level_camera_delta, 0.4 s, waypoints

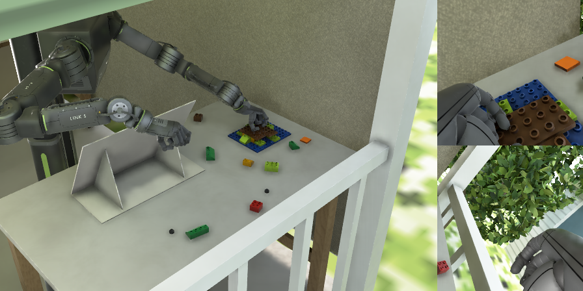R -113 802 1220, 34 94 -1, 94 -34 -1, 15, tips 14 20 91, 14 59 91, 5 37 62, -8 34 55, -17 33 50. L 160 1049 1724, 26 92 -30, -74 -1 -67, 12, tips 18 -22 87, 15 -56 88, 6 -37 57, -9 -35 51, -18 -34 46. Base. Camera 1077, 0 55 84, 100 0 0

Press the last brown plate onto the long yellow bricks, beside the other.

R505502500500500501501t500500500i500500500m500500499r500500499l500500500 L505489506501499501503t500501500i500498500r500500500l500500499 B500500500
